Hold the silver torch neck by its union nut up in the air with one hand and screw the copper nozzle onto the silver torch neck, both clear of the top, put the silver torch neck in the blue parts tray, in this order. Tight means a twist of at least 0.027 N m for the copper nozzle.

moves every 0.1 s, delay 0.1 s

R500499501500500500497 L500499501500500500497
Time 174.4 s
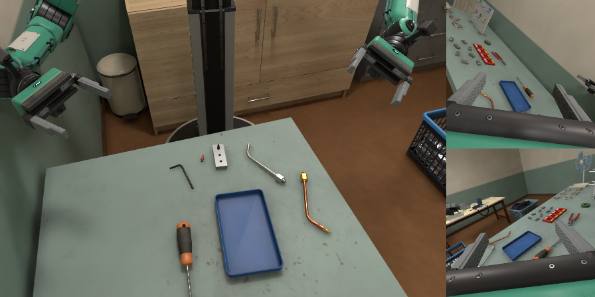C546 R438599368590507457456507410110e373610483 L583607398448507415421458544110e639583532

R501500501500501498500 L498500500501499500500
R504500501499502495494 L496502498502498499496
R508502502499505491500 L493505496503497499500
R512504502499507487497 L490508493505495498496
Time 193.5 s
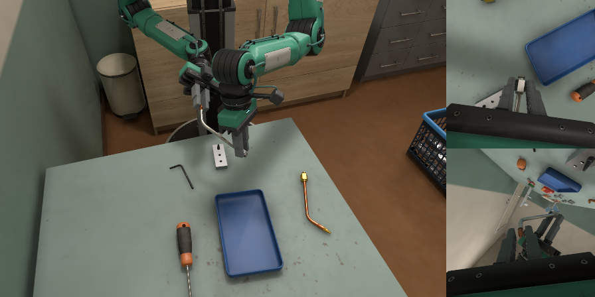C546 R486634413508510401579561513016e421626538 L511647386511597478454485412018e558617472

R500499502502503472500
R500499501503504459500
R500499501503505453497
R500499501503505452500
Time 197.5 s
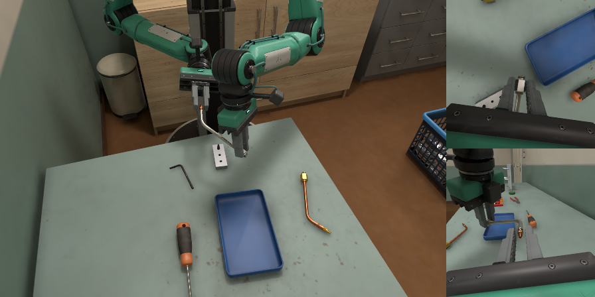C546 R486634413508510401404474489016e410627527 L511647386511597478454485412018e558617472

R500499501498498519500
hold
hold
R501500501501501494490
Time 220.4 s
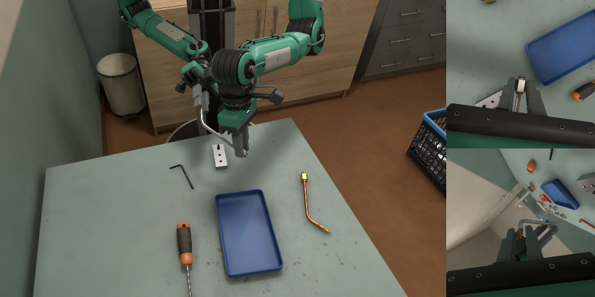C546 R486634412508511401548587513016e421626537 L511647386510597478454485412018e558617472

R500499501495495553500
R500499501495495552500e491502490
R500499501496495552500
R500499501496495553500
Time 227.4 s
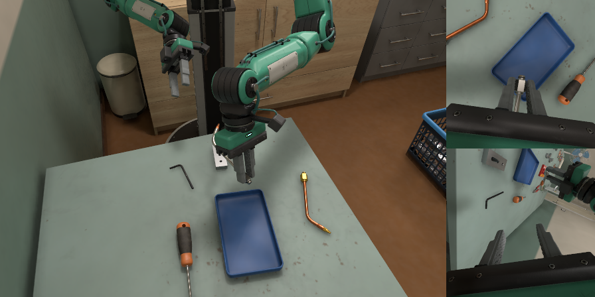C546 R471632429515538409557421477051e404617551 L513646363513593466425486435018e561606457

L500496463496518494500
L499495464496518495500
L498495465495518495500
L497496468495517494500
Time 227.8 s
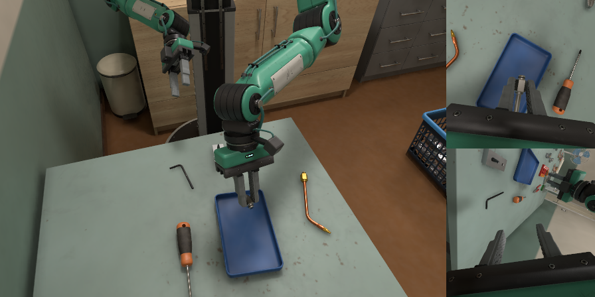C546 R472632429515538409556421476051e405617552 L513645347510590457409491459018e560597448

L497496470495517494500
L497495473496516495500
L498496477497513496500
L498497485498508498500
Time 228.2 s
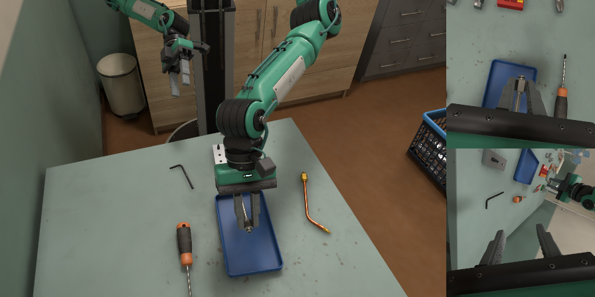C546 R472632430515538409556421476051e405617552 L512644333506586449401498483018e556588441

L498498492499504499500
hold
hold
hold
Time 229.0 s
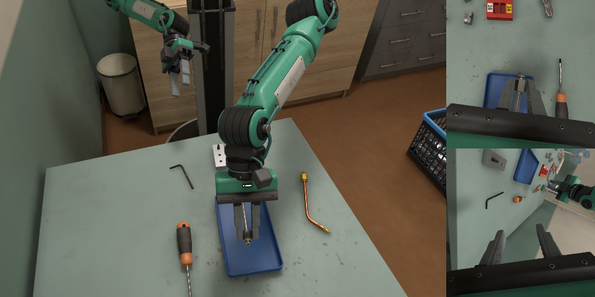C546 R472632430515538409556421476051e405617552 L512644328504585447400500491018e553585439

R500520501e500520499 L500519502e498519500
R501524501e501522499 L500523501e497520500
R501525501e501522500 L500524501e496520500
R501521501e501521499 L501520501e498519499
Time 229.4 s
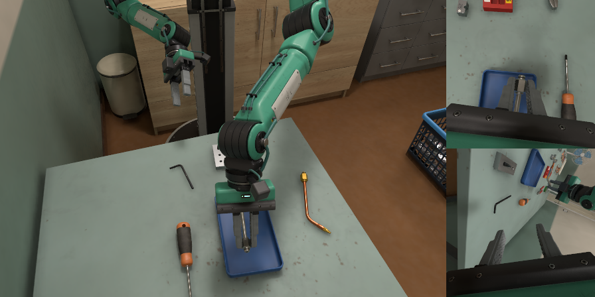C546 R472642429515538409556421476051e405624552 L511654328504585447400500491018e552592439

R500519502e500521499 L501518501e499519499
R500514502e498522497 L501514501e501519499
R500507501e498515496 Le501512499
hold
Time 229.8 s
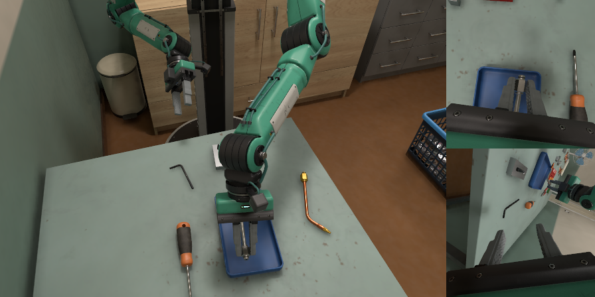C546 R471650430515538409556421476051e405633552 L512662328504585447400500491018e552602439

hold
hold
L500500502
R501499501
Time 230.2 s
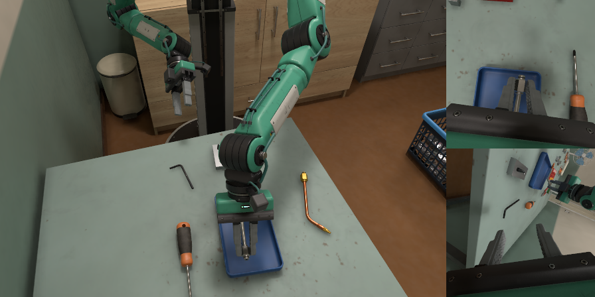C546 R471650430515538409556421476051e404634552 L512661328504585447400500491018e552602439

L500502502
L500506503
L500512503500501499500
L499516503
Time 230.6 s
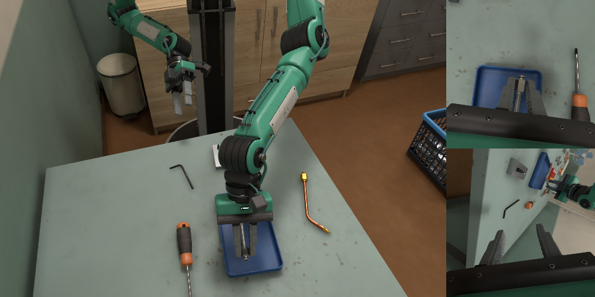C546 R472649430515538409556421476051e405634552 L511665328505585447400500492018e551603439

L499515503
L500512503
L501508502
L501506502
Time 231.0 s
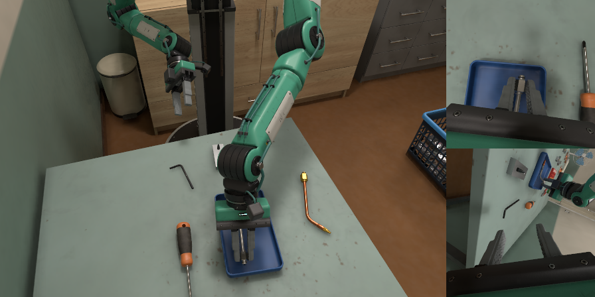C546 R472650430515538409556421476051e405634552 L511670329505585447400501492018e549604440

L500503502
L501502502
hold
hold
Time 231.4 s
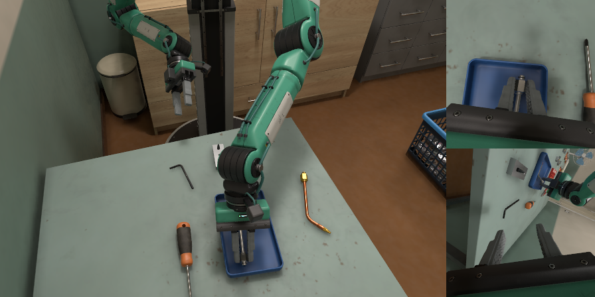C546 R472649430515538409556421477051e405634552 L511671329504585447400501492018e548604440

L501502502500500500511
hold
L501500501
hold
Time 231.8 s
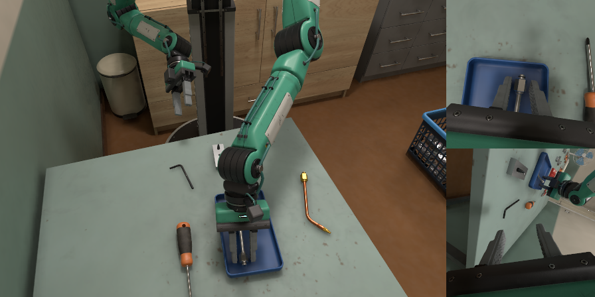C546 R472650430515538409556421476051e405634551 L511672329504585447400501492029e548604440

hold
L501494501
L501487502500500500530
L500475504
L499464506
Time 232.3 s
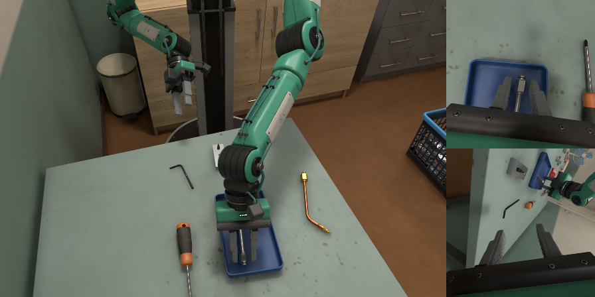C546 R472650430515538409556421476051e405634552 L511670329505585447400501492029e550604440

L500457509
L499455512
L499458513
L499463512
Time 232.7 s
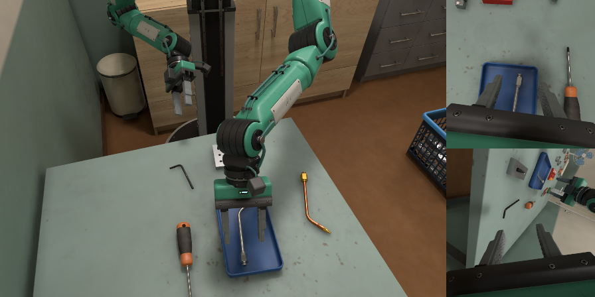C546 R472650430515538409556421477051e405634552 L511652332505585447400501492059e558605441

L499469512
L499475511
L500483508
L500489504
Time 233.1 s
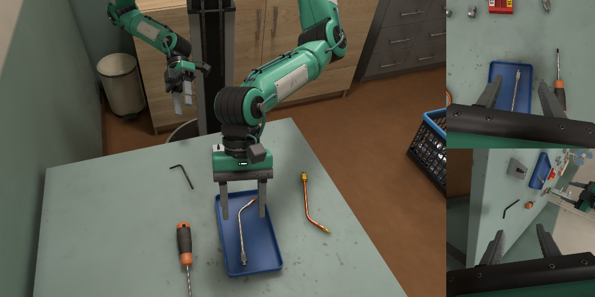C546 R472650430515538409556421476051e405634552 L510639337504585447400500492059e563605441

L500494502
hold
hold
hold
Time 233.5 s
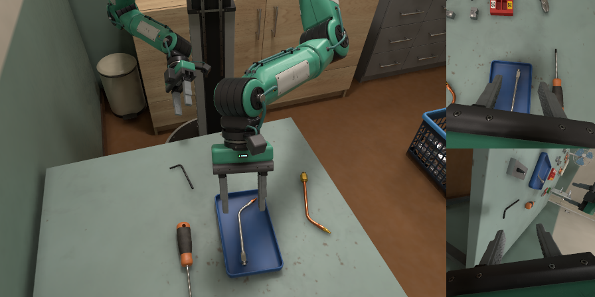C546 R472650430515538409556421476051e405634552 L510636338505585447400500492059e564604440

hold
hold
hold
hold
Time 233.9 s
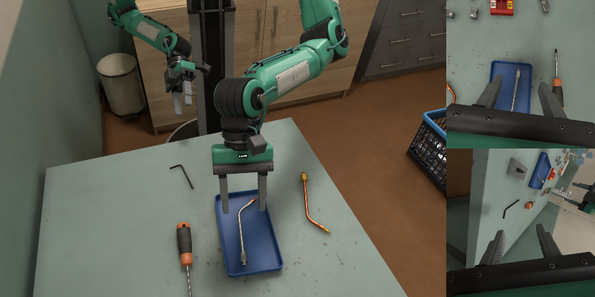C546 R472650430515538409556421476051e405634552 L510636338505585447400501492059e564604440

hold
hold
hold
hold
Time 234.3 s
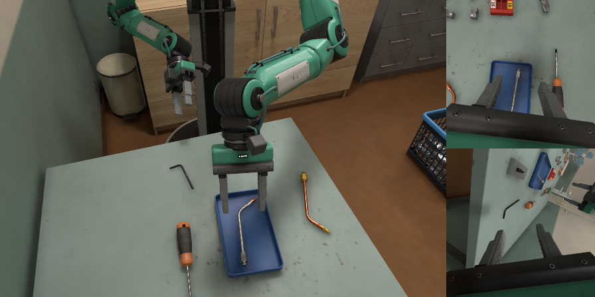C546 R472650430515538409556421476051e405634552 L510636338505585447400501492059e564604440

done
